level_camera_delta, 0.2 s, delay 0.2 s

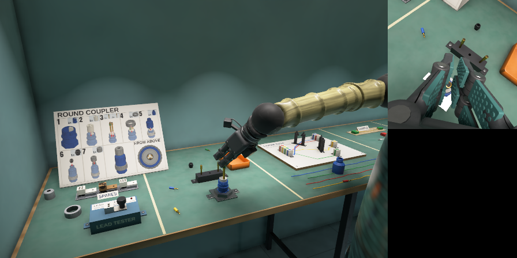R 90 355 778, -47 73 50, 73 0 69, 9. Camera 496, -1 31 95, 100 2 0

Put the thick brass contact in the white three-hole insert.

R501511500500500500491
